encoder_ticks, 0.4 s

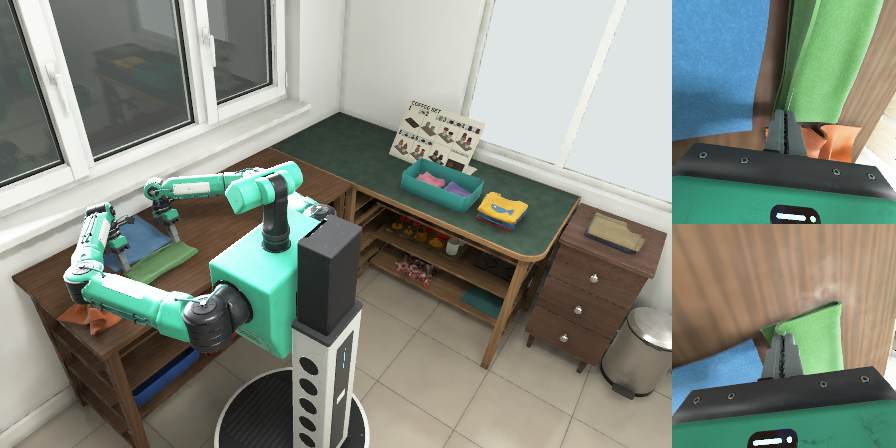R joints 83 22 -86 66 -80 103 -38, 656 -131 790, -37 4 -93, -92 10 37, 3. L joints 86 12 -91 55 101 -103 -51, 674 81 789, -37 3 -93, -92 9 37, 2. Torso joints 480. Base. Camera -588 786 1963, 41 -69 -60, -84 -54 5
2994,2296,1072,2795,1140,3215,1613,3,3026,2184,1010,2677,3202,876,1465,2,480,0,0,2048

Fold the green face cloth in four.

2992,2294,1073,2790,1143,3215,1613,5,3024,2186,1010,2680,3202,876,1466,1,480,0,0,2048
